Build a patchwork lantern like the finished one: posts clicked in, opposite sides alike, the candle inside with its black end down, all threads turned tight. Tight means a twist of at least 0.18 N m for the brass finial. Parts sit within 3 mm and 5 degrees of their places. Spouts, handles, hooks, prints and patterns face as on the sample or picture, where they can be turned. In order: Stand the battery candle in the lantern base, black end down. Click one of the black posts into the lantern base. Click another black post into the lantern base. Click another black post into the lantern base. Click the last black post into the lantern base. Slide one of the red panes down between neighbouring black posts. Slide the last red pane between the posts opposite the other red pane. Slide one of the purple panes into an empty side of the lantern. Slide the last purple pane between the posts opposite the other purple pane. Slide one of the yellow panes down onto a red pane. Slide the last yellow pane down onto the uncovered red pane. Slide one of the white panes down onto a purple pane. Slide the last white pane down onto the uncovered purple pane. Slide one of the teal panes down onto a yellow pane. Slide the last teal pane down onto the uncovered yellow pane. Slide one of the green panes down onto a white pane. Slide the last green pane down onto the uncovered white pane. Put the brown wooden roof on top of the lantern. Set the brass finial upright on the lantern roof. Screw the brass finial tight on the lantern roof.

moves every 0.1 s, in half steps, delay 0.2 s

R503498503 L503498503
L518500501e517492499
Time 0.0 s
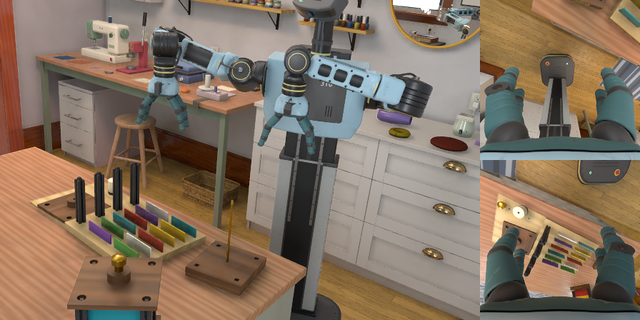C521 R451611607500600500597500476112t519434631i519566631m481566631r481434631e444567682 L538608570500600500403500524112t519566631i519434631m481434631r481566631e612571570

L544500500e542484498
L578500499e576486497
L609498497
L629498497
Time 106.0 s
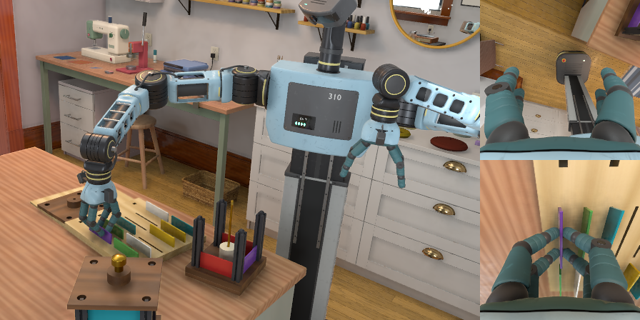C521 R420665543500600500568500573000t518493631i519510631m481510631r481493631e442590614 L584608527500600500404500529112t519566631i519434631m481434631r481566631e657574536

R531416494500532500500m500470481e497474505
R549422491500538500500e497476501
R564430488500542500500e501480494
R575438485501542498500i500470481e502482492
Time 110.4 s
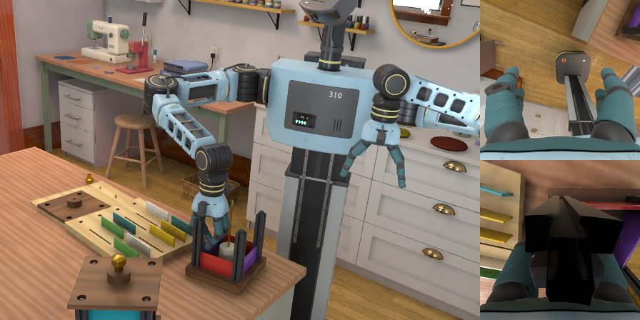C521 R491661527500600500590500457000t519495631i519509631m481508631r481494630e451587590 L584608527500600500404500529112t519566631i519434631m481434631r481566631e657574536

Rt500493500i500506500m500506500r500494500
Rt500492500i500507500m500506500r500493500
R501500503t500495500i500503500m500503500r500495500
hold
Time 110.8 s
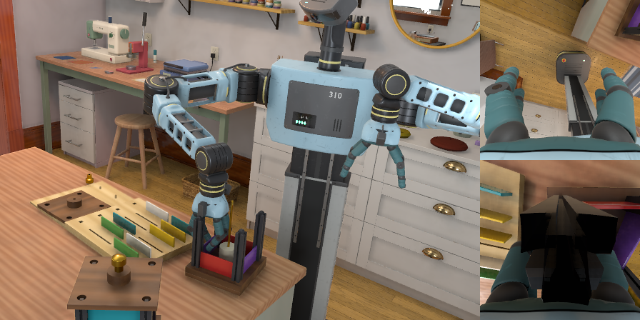C521 R491661527500600500590500456011t519487631i519514631m481514631r481488631e451588590 L584608527500600500404500529112t519566631i519434631m481434631r481566631e657574536

Ri500499500
hold
R498500503i500499500
hold
hold
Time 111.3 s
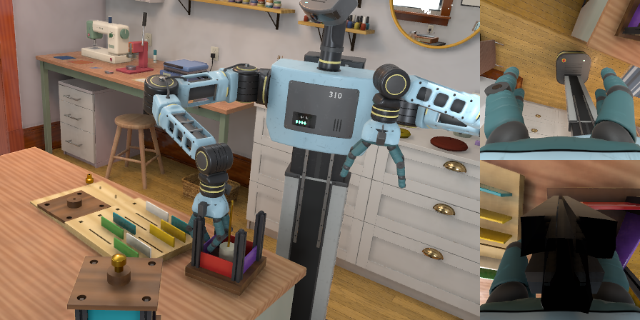C521 R491661527500600500590500456013t519485631i519515631m481515631r481485631e451588590 L584608527500600500404500529112t519566631i519434631m481434631r481566631e657574536

hold
hold
R500472500
R500444500
R501410503
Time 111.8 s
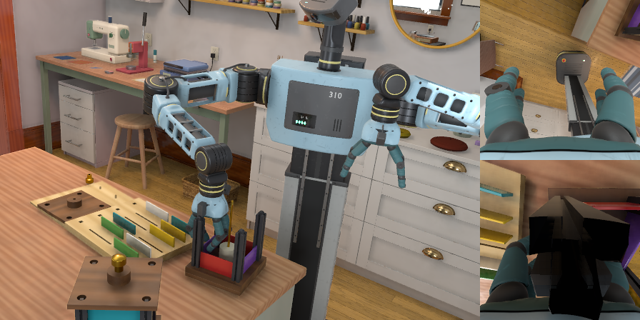C521 R491661527500600500590500456013t519485631i519515631m481515631r481485631e451587591 L584608527500600500404500529112t519566631i519434631m481434631r481566631e657574536

R503390504
R501382503500498500500
R500390504500494500500
R494420510500480500500
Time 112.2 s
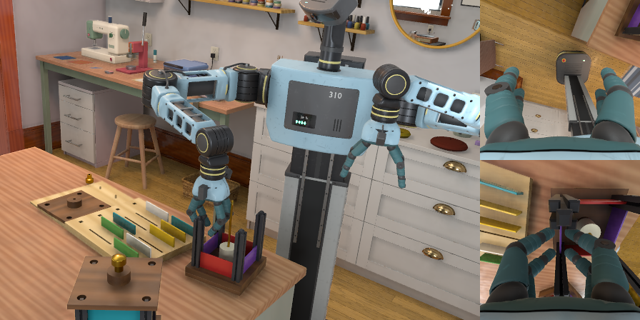C521 R491647527500600500590500456013t519485631i519515631m481515631r481485631e450583592 L584608527500600500404500529112t519566631i519434631m481434631r481566631e657574536

R487450515502466501500
R477478524502458501500
R470496529502456501500
R466510536500454500500
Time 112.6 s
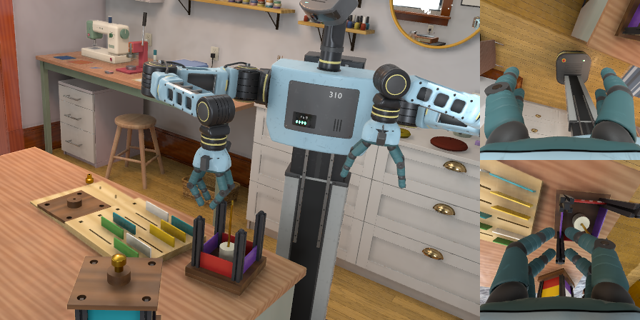C521 R489631529500600499595500470013t519485631i519515631m481515631r481485631e449578595 L584608527500600500404500529112t519566631i519434631m481434631r481566631e657574536

R461518540500454500500
R459526544500454500500
R459530544500454500500
R458534545500454500500
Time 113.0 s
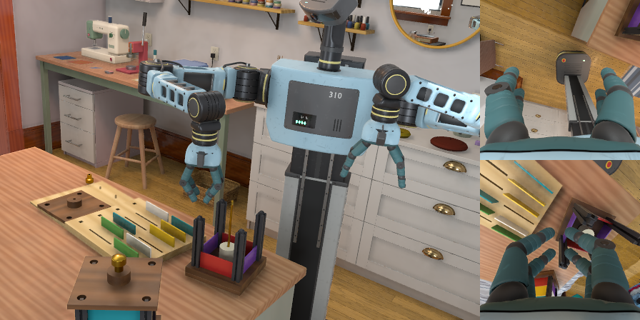C521 R483633535500600500600500498013t519485631i519515631m481515631r481485631e445580604 L584608527500600500404500529112t519566631i519434631m481434631r481566631e657574536

R458538543502456501500
R460540542501456503500
R464542539501454503500
R467546534500454500500
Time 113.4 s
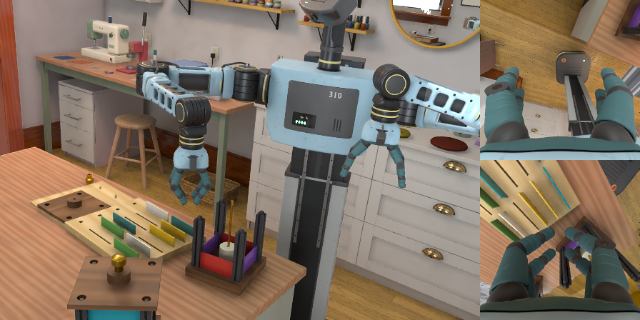C521 R476639542501600500597500523013t519485631i519515631m481515631r481485631e442582611 L584608527500600500404500529112t519566631i519434631m481434631r481566631e657574536

R471548532500454500500e493508533
R475552527500454500500e497506526
R481554521499456502500
R488554516499460502500
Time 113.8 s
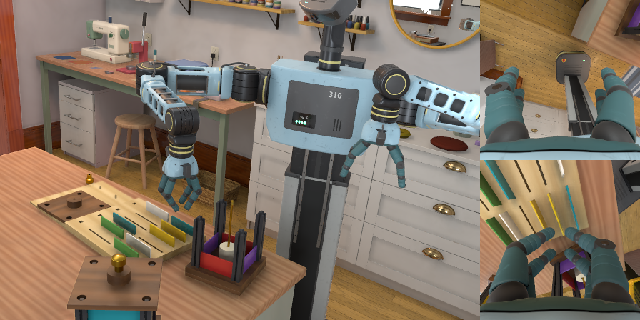C521 R469648549500600500585500553013t519485631i519515631m481515631r481485631e440584620 L584608527500600500404500529112t519566631i519434631m481434631r481566631e657574536

R494546510500466500500
R497530505500480500500
hold
R502502501
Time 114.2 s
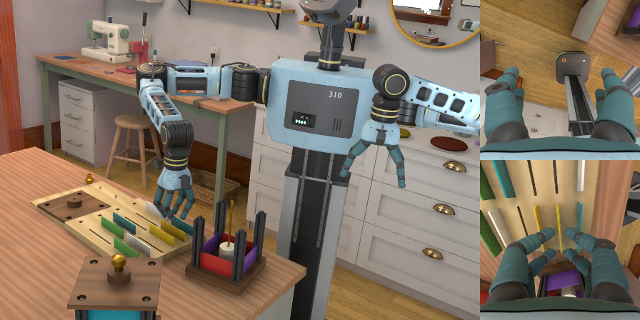C521 R467657551500600500571500570013t519485631i519515631m481515631r481485631e440586622 L584608527500600500404500529112t519566631i519434631m481434631r481566631e657574536

hold
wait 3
R503498499
hold
hold
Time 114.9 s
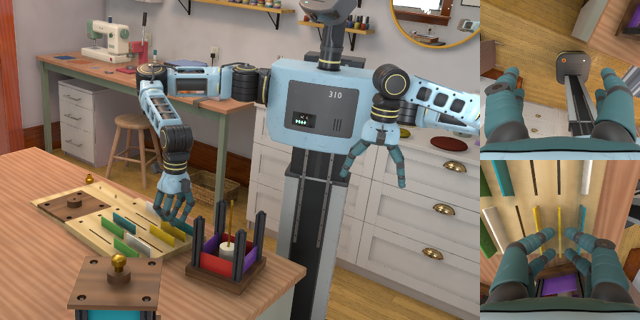C521 R467659551500600500569500573013t519485631i519515631m481515631r481485631e440586621 L584608527500600500404500529112t519566631i519434631m481434631r481566631e657574536

hold
R501516503500498500500e500516500
R500532504e501518494
R501538503500498500500
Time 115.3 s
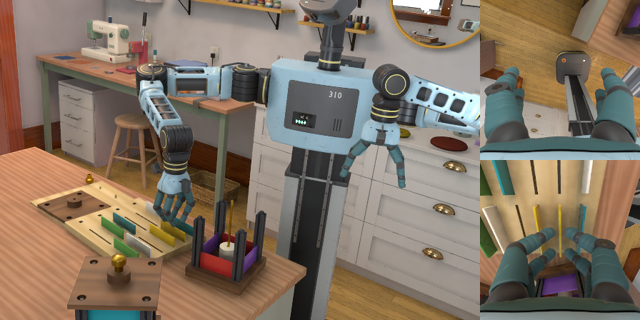C521 R467659551500600500568500573013t519485631i519515631m481515631r481485631e440586621 L584608527500600500404500529112t519566631i519434631m481434631r481566631e657574536

R501530503t500504500i500495500m500495500r500504500
R501518503
R501510503t500504500i500495500m500495500r500504500
Rt500504500i500495500m500495500r500504500
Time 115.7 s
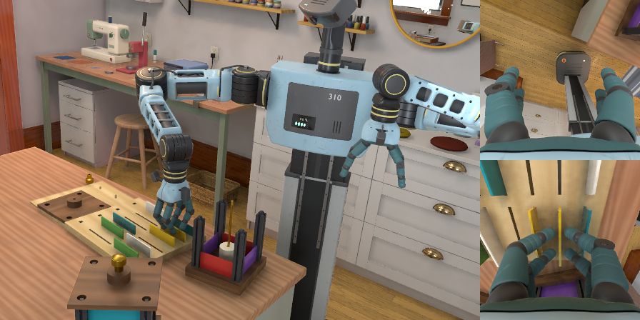C521 R467665551500600500568500574010t519487631i519513631m481513631r481486631e441589620 L584608527500600500404500529112t519566631i519434631m481434631r481566631e657575536

R502500501t500504500i500495500m500495500r500504500
Rt500504500i500495500m500495500r500504500
Rt500501500i500499500m500499500r500501500
Rt500507496i500487494m500488494r500511495
